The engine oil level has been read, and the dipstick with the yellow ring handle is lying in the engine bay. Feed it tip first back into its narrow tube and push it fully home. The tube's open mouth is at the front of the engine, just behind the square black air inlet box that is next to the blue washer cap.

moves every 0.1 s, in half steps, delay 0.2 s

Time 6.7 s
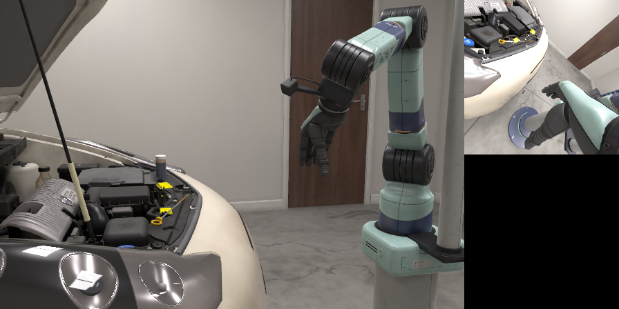C510 R544550479500600500481500598096t515488623i521606624m504606625r487607622l472604602e605474527

hold
Rm500498500
Ri498500500m500481499r500489501l500498501
Ri496500500m500456485r500458494l502476507
Ri495500500m502445462r502437467l506446496
Rm502458456r503449447l507439468
Ri498500500m502482469r502476456l505461455
Rr501496479l501489465
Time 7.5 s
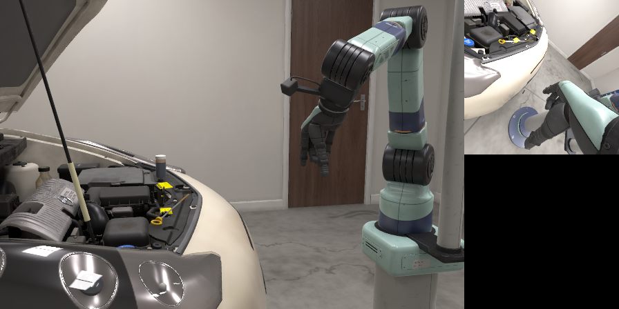C510 R544550479500600500481500598076t515488623i517605624m505553600r488551603l476563606e605474527

Rm500499494l500501483
Rt500501500i500499500m500500495r500501495
R487502510501498499500t500511501i500489501l501500497
R468504525503492497500t500514501i500488501
R441510546507486496500t500515501i500485501
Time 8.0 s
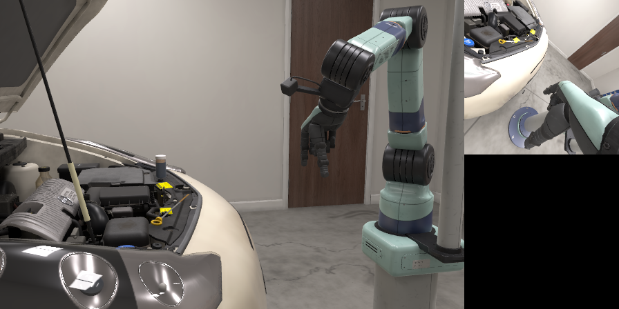C510 R544550479500600500481500598070t515489623i516604624m506544575r490540568l478539561e605474527

R418514565510480493500t500513500i500486500
R401516579514476492500t500513500i500487500
R391518586516474490500t500513500i500488500
R389520587516472490500t500512500i500488500
R388522588516472490500t500510500i500490500
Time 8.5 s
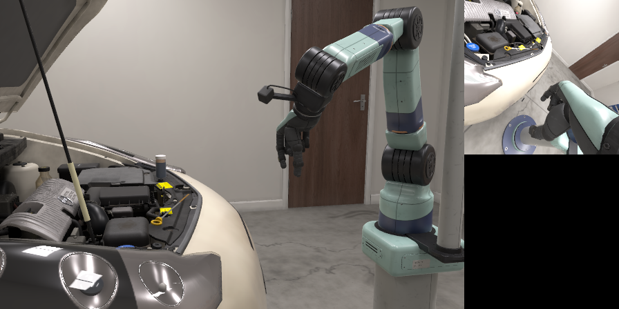C510 R530552490504600506470495595036t515511624i516581625m506544574r490540566l479539560e602474528

R389522587517470489500t500507500i500495500
R389522587519470490500t500502500i499497500
R389524587519468490500t500499500i499500500
R389526587519468490500t501510497i501488497m500500499r500500499l500500499
R391528586519466490500t500502500i500497500m501500500r500499500
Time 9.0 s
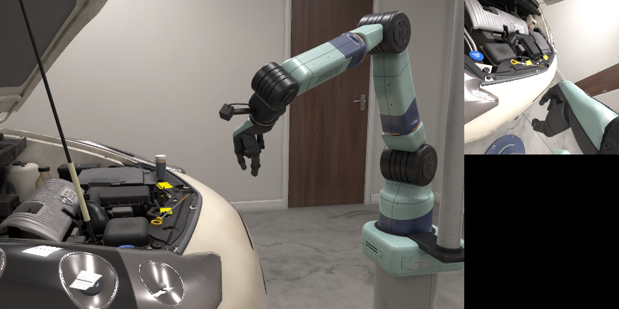C510 R508556508509598519451488586020t515522624i515570625m506544574r490540566l479539560e594477529

R389530584519466490500t501513497i502488497m500500498r500500498l500500498
R389532584520464489500t499496501i499506501m500500501r500500501l500500501
R389532584520464489500l500500501
R392536584521462488500r500500501e445530503
R392538584521460488500e443532505
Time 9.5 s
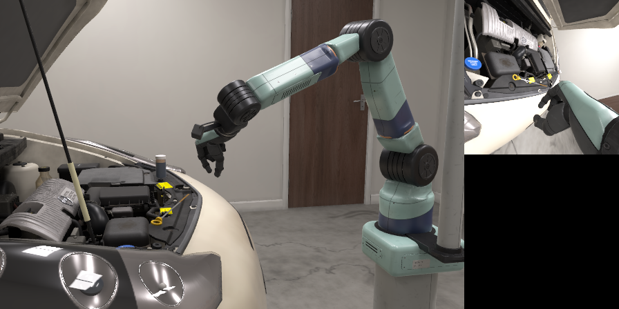C510 R486562526511593534431482570010t515529623i516564624m506544574r490540566l479539559e583481529

R395540581523458486500
R398540579523458486500
R404542573523458486500
R410544570523458486500
R420544561521460488500
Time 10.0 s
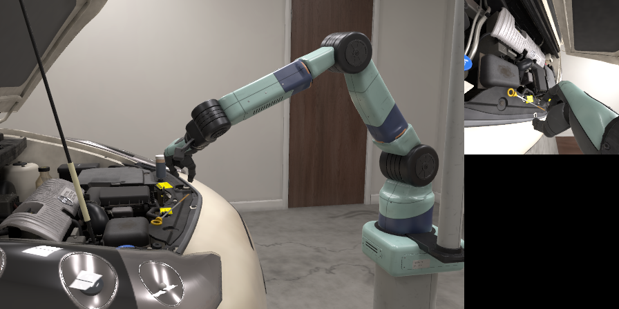C510 R465569543508586551413481546018t515524624i515569625m506544575r490540566l478539560e571488531

R431540552519462488500
R447534540516470490500
R460526530511476495500
R474518519507484496500
hold
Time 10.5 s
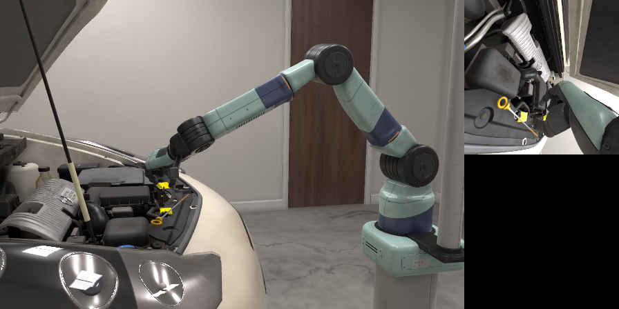C510 R450577555502577563403485520018t515524624i515569625m506544575r490540566l478539560e562494534

hold
hold
hold
R499522501501500501500t501501500
R497546503t501509499i501492499m500500498r500500499l500500499
R497576503503502500500t500501500i500500501m500500499r500501500l501500500
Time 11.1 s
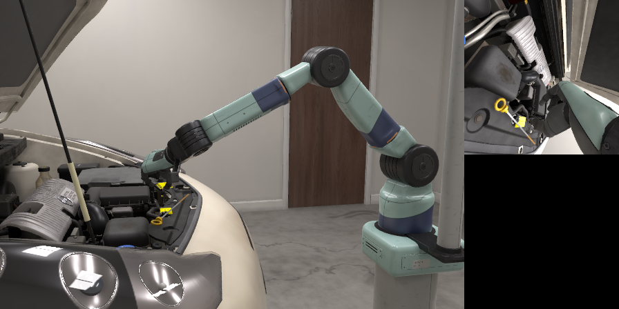C510 R448578557499576565402486515018t515524624i515569625m506544575r490540566l478539560e560496535

R497590503503502500500t501512497i501489497m500500498r500500499l501500499
R496592501504502499500t499497501i499503501m500500501r500500501l501500500
R497584500t500496501
R499568501503502500500
R500554500i500502500
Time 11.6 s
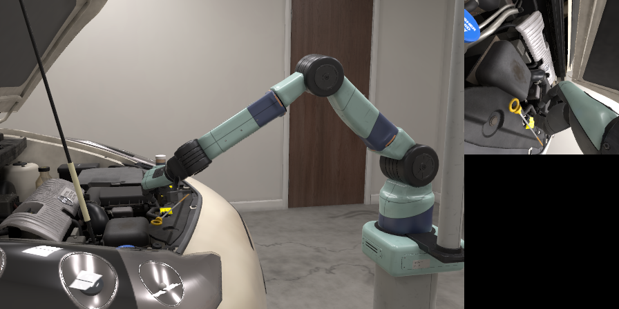C510 R447592558500575566402486515006t516532623i516562624m506543573r490540566l479539559e555502532

R500540500t500499500
R500528500
R500520500
R500514500
hold
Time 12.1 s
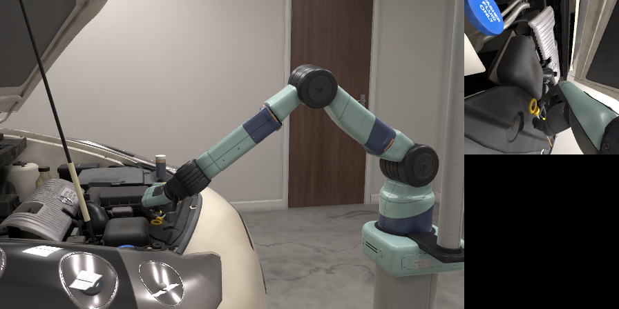C510 R447602558500574567402486516016t515525624i515568625m506544574r490540566l479539559e551508529

hold
hold
Rt500505500i500495500
hold
Rt500505500i500495500
Rt500504500i500495500
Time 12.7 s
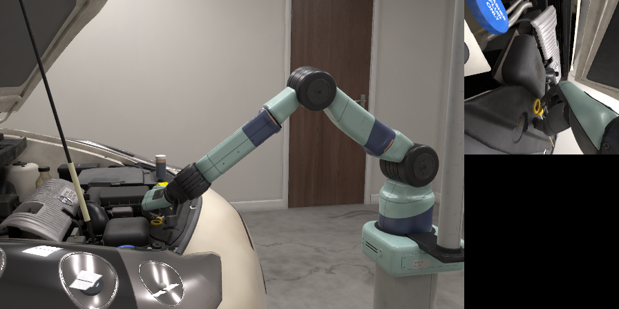C510 R447604558500574567402486516014t515526624i515567626m506544574r490540566l479539559e550509529

Rt500504500
Rt500502499i500496499r500500499
Rt501509497i502490496m500500498r500500498l500500498
Rt501515495i503484494m500500497r500500497
Rt502517494i503484494m500500497r500500497l500500497
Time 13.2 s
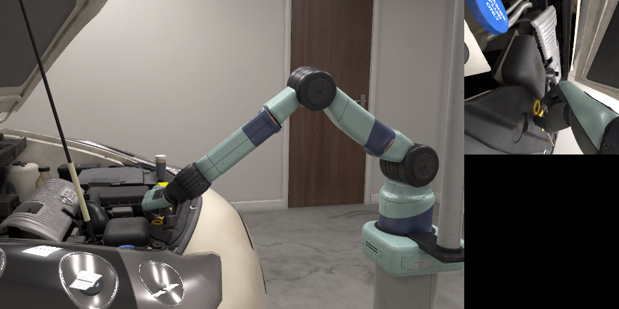C510 R447604558500574567402486516008t515531625i515563626m506544574r490540566l479539559e550509529

Rm500500497r500500497
Rm500500497r500500497l501501498
Rm500500497r500500497l501501498
Rm500500497r500500497l500501498
hold
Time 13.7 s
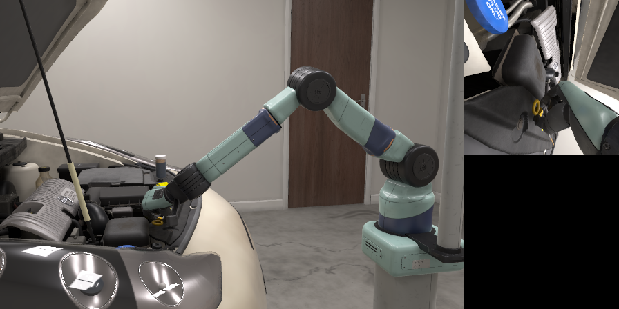C510 R447604558500574567402486516006t515532624i516561625m507544569r490540561l479540556e550509529

Rt502516495m500500497r500501497l500500498
R500492500
R500476500m500500497l500501498
R500454500499500501500
R497430500497500503500m500501498r499501499
R494404500490502504500
R492382500483504508500
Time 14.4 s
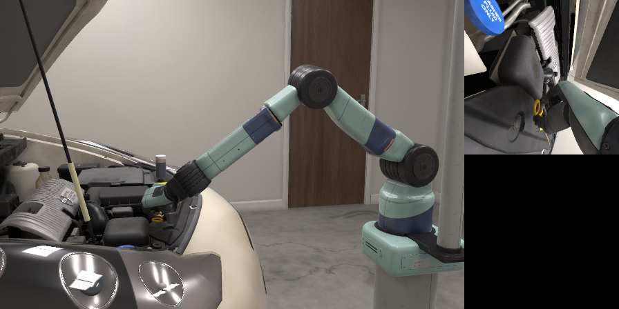C510 R447601558500574567402486516006t515532624i516561625m507544564r490541557l478541552e551508529

R489366500473506512500r500502499l500500499
R486358500466508516500
R480358500461510518500
R477360500459510520500
R473366498459510520500
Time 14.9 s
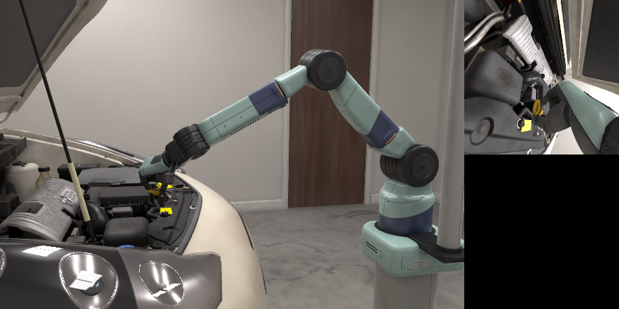C510 R445579557497582557404482521007t516532624i516561625m507545563r490543556l478541551e559496537

R472372499457510522500
R469380497456510520500
R469390497456510520500
R468396495456510520500
R465406495457510522500
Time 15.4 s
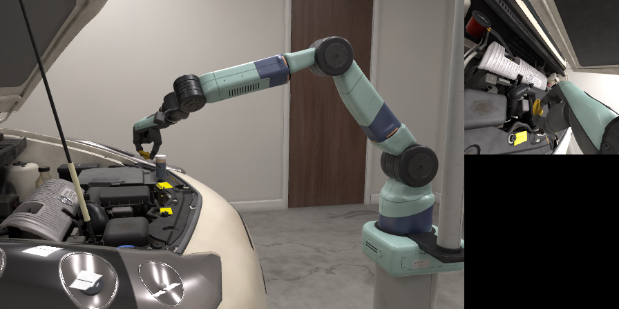C510 R440555556489593535408477532007t516532624i516561625m507545563r490543556l478541551e565489546

R463414496457510522500
R462420495457510522500
R461428494456510520500
R459434492456510520500
R458442494454510522500
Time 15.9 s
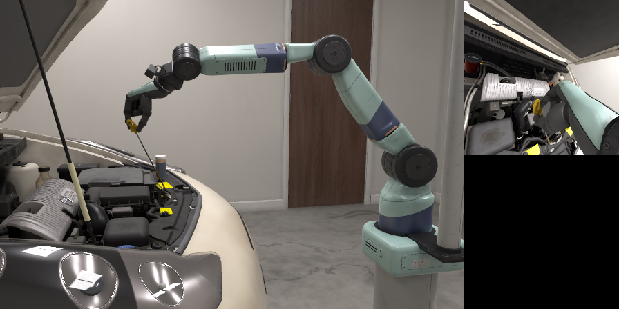C510 R432534554475597504415476547007t516532624i516561625m507545563r490543556l478541551e565488553

R456450492456510523500
R455458493457510522500
R453466492457510522500
R452472491457510522500
R451482489456512520500
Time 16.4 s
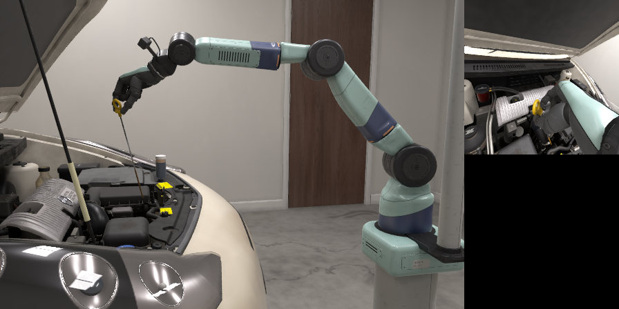C510 R423522551460589478422480560007t516532624i516561625m507545563r490543556l478541551e562492557

R452488488459510520500
R455494488460510519500
R462498489467508518500
R468502492473506512500
R479502495481504510500
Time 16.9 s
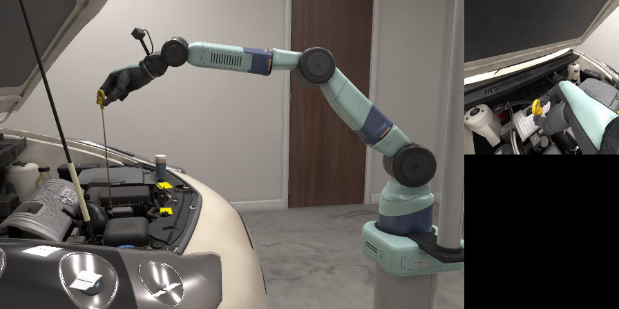C510 R413517548446573457429489570007t515532624i516561625m507545563r490543556l478541551e556497559

R487502498
hold
hold
hold
R490514501500500497500
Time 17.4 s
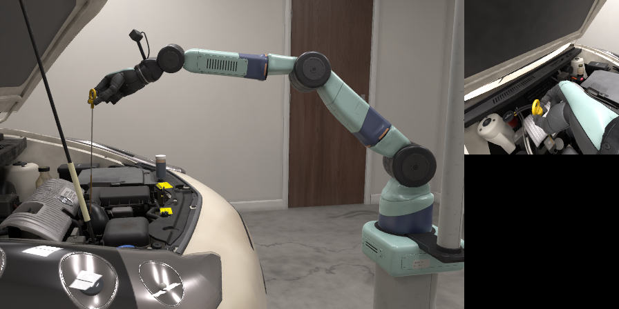C510 R408517547441563450432494573007t515532624i516561625m507545563r490543556l478541551e554499560

R480528502499500496500
R472544502497500491500
R472550502497500491500
R477558502499502490500t503516495
R483560502500502492500
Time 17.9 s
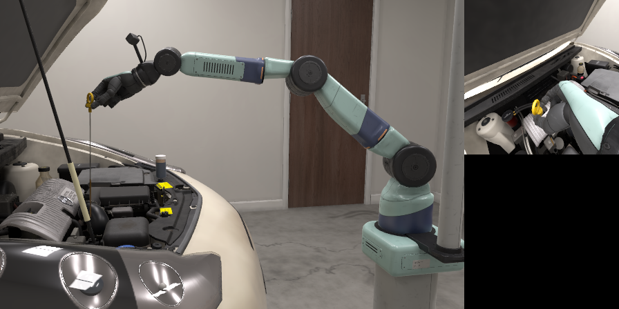C510 R406521547442564450432496573007t515532624i516561625m507545563r490543556l478541551e551503560

R490552501
R493540501500500497500
R497526500
hold
hold
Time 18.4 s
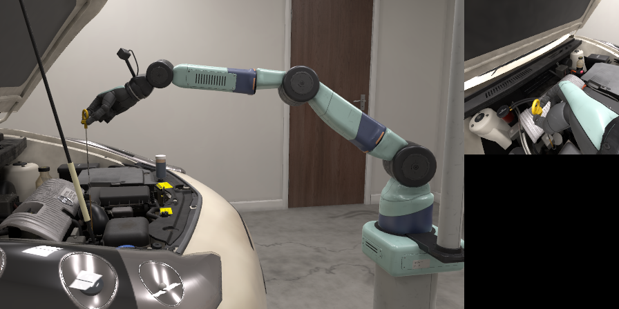C510 R403531548445567450432500574007t516532624i516561625m507545563r490543556l478541551e546509559

hold
hold
R499498499503500500500
hold
R499498499504498501500
hold
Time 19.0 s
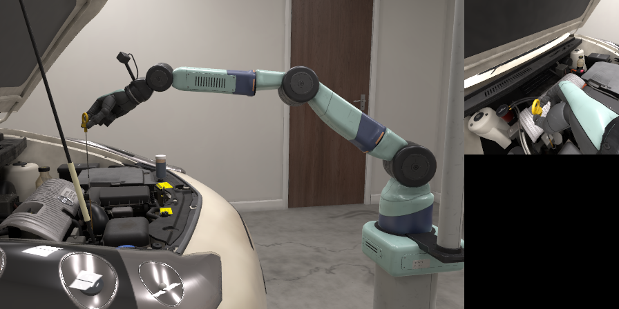C510 R402533548445567450432500574007t516532624i516561625m507545563r490543556l478541551e546509559

hold
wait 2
R501502499
R501508499
R501512499
R500514500
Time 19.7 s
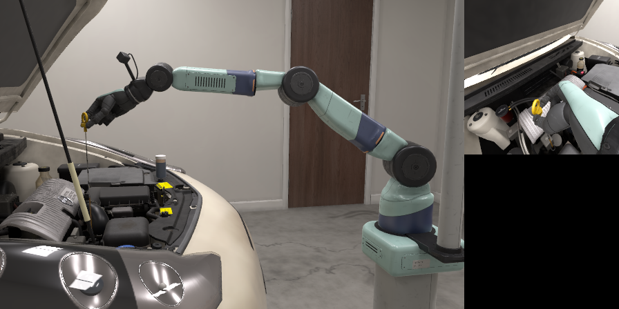C510 R402533547445567450432498573007t516532624i516561625m507545563r490543556l478541551e546509559

R500514500
R500514500
R500516500
R500516500
R500516500
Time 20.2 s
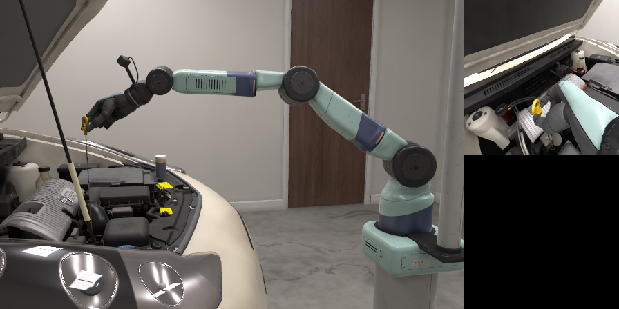C510 R402536547445567450432498573007t516532624i516561625m507545563r490543556l478541551e547509559

hold
R500506500
hold
hold
hold
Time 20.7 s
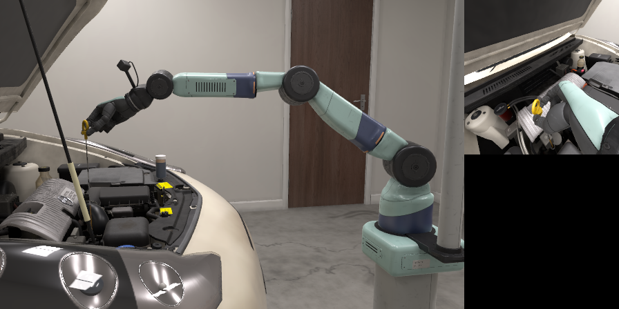C510 R402538547445567450432498573007t516532624i516561625m507545563r490543556l478541551e547508559

R500516500t501515495i502486495
R500536500t501514496i502487496
R500562503t500513496i501488496
R500580503503502497500t501512497
R499600501506502492500t501511497i501488496
R499614499512504486500i502489497
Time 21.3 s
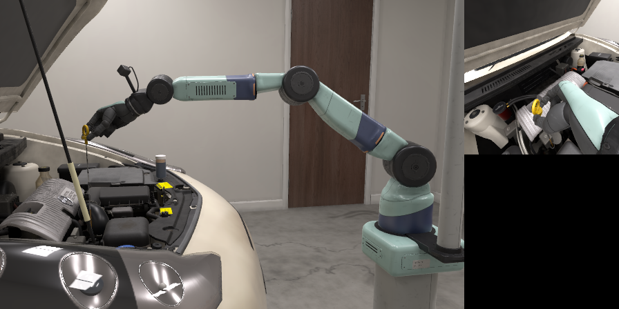C510 R402543547445567450432498573007t516532624i516562625m507545563r490543556l478541551e547509559

R499624499516504479500
R499628499522506474500
R497626497522506471500
R496626499525506471500
R497628497523506472500t501511497
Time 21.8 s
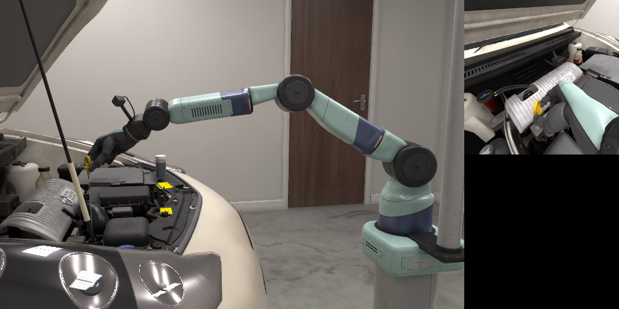C510 R402566548451576457433499574007t516531624i516562625m507545563r490543556l478541551e542515556

R497628497520504475500
R499620499515504480500t501509498i501491498
R499606501510502487500t501505499i500495499
R501586501t501504499i500496499m500500501r500499501l501500501
R503568500503500497500m500499502r500499502l501500502
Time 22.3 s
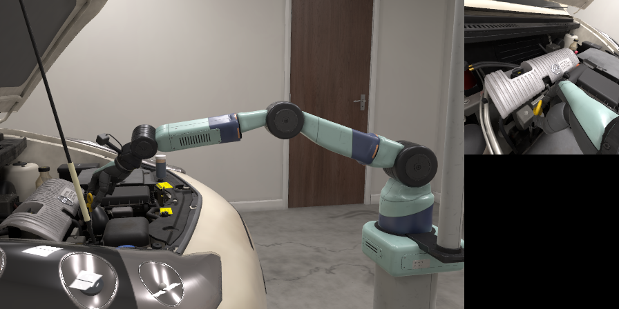C510 R402591548465589471436500577007t516531624i516562625m507545563r490543556l478541551e535533549

R501548501m500499503r500499503l501499502
R503534503t500504499i500497499m500500502r500500501
R501522501t500501500i500499500m500501499r500500499l500500499
Rt500499500i500501500m500500498
R501506501t500497500i500503500m500500498
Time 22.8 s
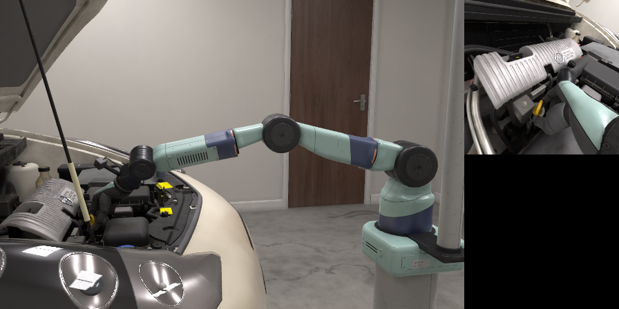C510 R402605548468591473436500577008t516530624i515562626m507544565r490542558l479541553e533540548

R503498503t500495500i500505500
R504492504t500493500i500507500m500498503r500498503l500499502
R506486506t499496500m500499507r500497504l500498505
R507478507m499500509r500499506
R507472507t499503500i500498500m499501508r500500507l501499506e505474511
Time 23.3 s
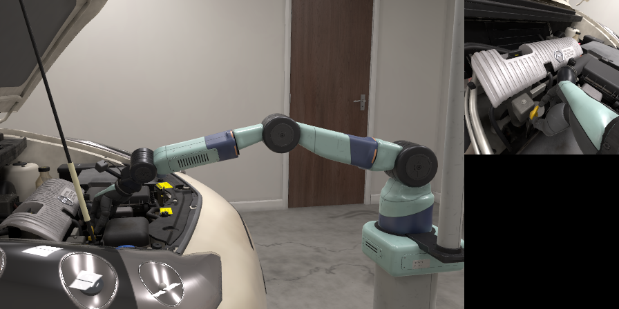C510 R403606549468591473436500577015t516525624i515567626m507544564r490542558l478541552e533540548

R506472506t500506499i500494499m500501504r500501504l501500503
R506478503t500505500i500495500m500500502r500500503l501500503
R504486501t500504499i500496499l500500501
Rt500501500i500499500
R501498501t500502499i500496499r500500499
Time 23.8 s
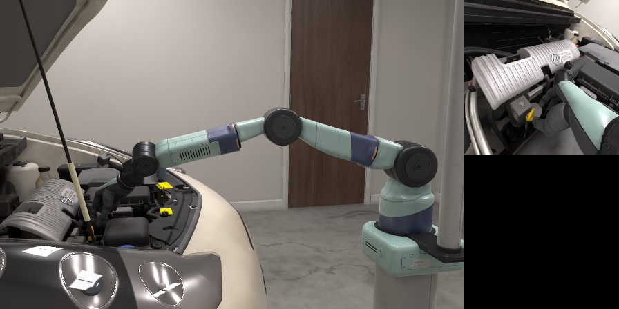C510 R404602550468591473436500577012t515528624i515566625m506544574r490540565l479539559e534535550

Rt500497500i500502500r499500500
Rt500502500i500497500r500500499l500500499
Rt500506499i501494499m500500497r500500498l501501498
R499498499501498499500t500503501i500497501m500501500r500500501l501500500
R494498497503494500500t500502501i500497501m500500501r500500501l500500501
R492496494506490500500t500501501i500498501
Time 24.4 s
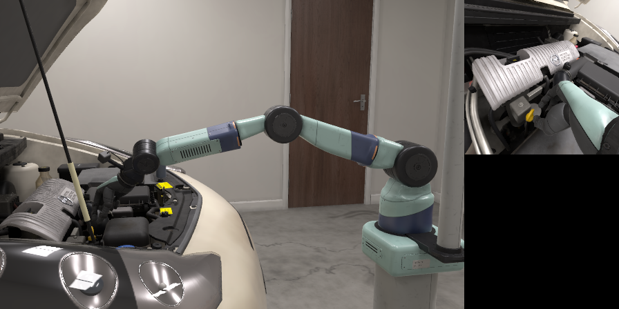C510 R404601550468591473436500577007t515531623i516562625m506543573r490540565l479539559e534534550

R490496493506488500500t499504500i500494500
R489496491507486499500t500505500i501494500
R492498491507486499500i501494500
R492498491506488500500t500504500i501495499
R493498493506492500500t500504500
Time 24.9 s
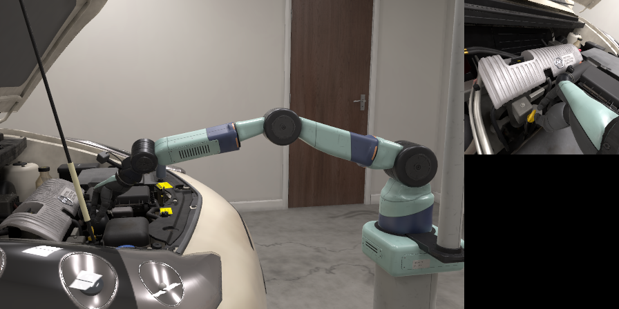C510 R403600549470592474431498573000t515536624i516556626m506543574r490540566l478539560e534536550

R493500493t500504500
R494504494t500505500
R496508496500498500500t500504499i500495499m500500499
R499512499t500504498m500500497r500501498l501501498
R499516499t501504498i501493498r500500497l501500497
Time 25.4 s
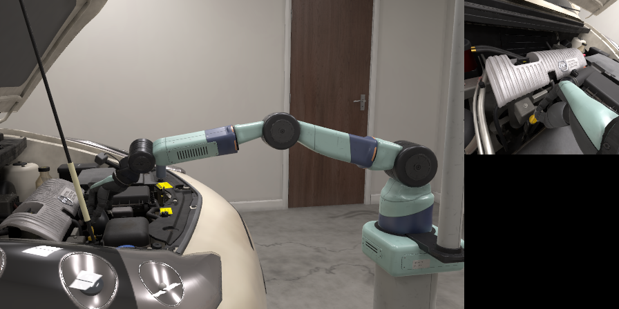C510 R402600547472593476427496569000t515540625i517552626m506543574r490540566l478539560e533539550

R500518500m500500497r500500497l501500497
R499520499m500500497r500500497l500500498
R499520499l500501498
R499522499t500505499m500500498r500501498
R499528499t500507498i501493498
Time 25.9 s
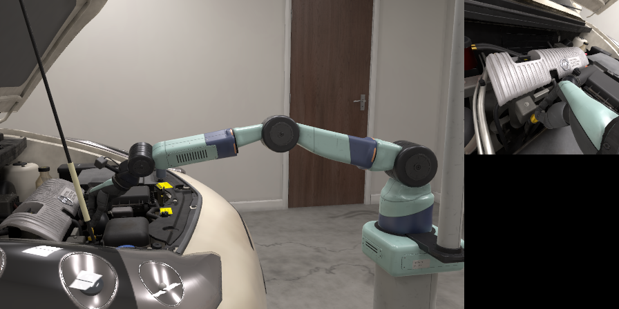C510 R401603547472593476427496568000t515540624i517551625m506543570r490540563l479539557e532541550

R499534499t501511496i502489496m500501498r500501498l500500499
R500538497t501513496i502488496m500500497r500501498l500500498
R500542497t500510497i501493497m500500497r500501497
Rm500500499r500501499l500501499
Rt501514496i502489496m500501499r499501499l500501499
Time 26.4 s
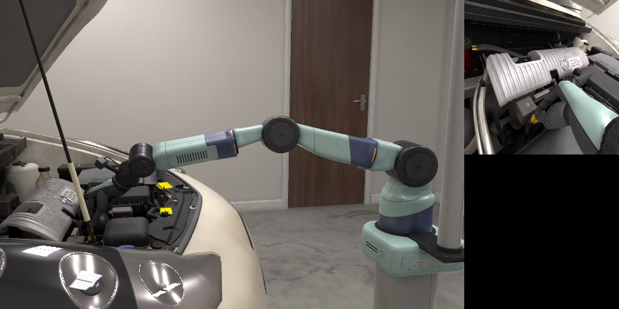C510 R401603547471592475427495568000t516540624i517549625m506544566r490542559l479540554e532541550

Rt500510497i501491497m500501499
Rm500501500
Rt500509497i500493497m500500501r500499500l501500500
Rt500510497i501492497
R500540497
R500524497t500504498i500499499m500499502r500500502l501500501
R503504497t500492500i499512501m500499505r500498503l501499504
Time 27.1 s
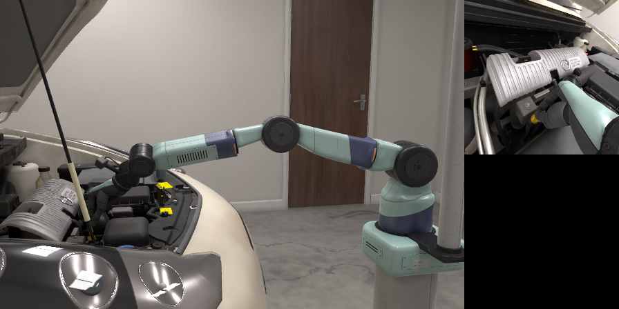C510 R401603547471592475427495568000t515540625i517549625m506545566r490542558l479541553e532541551

R506472497t499483500i498521501m500500506r500499506l500499504
R511436497t499480501i498522500m500500506l499500503
R521396499t500486500i499516499r500500504l500500502
R534380501t500495500i500506500l500500502
R550378500i500501500
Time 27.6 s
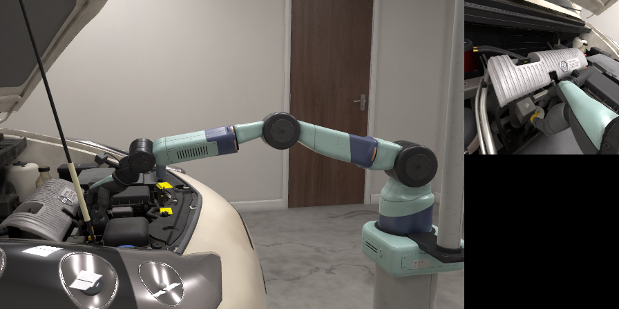C510 R402600547472593475427496568014t515526625i515567626m506544572r490540564l478540557e533538550

R562382501l500499501
R569396500
R571414501
R561436503l501500501
R549454502
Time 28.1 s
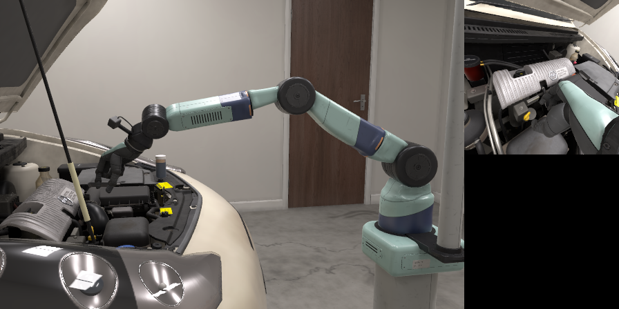C510 R413575547471593476427495568023t515521625i515573626m506544574r490540566l478539559e542515551

R531472501
hold
hold
hold
hold
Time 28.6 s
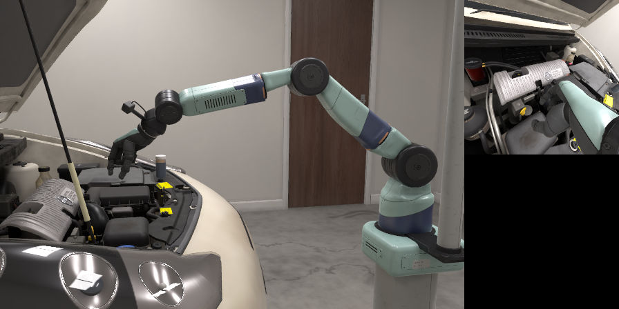C510 R421567547472593476427496568022t515521625i515573626m506544574r490540566l479539560e551503551

hold
hold
hold
hold
hold
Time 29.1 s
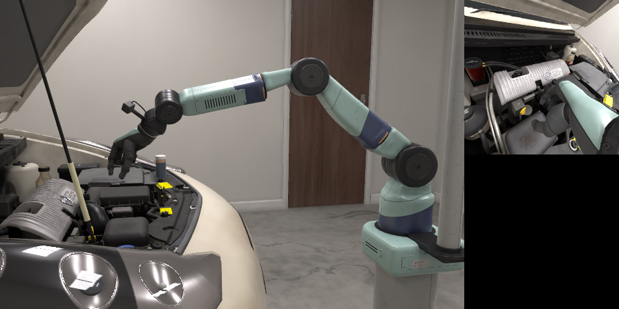C510 R421567547472593476427496568022t515521625i515573626m506544574r490540566l479539560e551503551

hold
hold
hold
hold
hold
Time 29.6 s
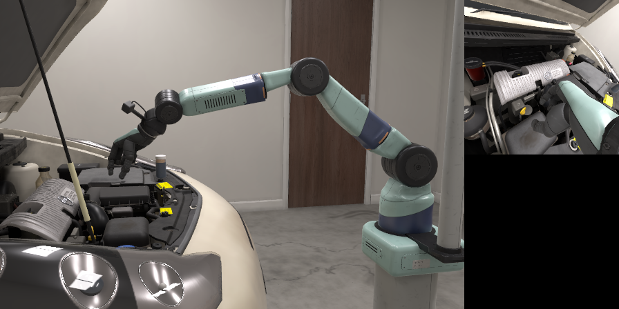C510 R421567547472593476427496568022t515521625i515573626m506544574r490540566l479539560e551503551

done
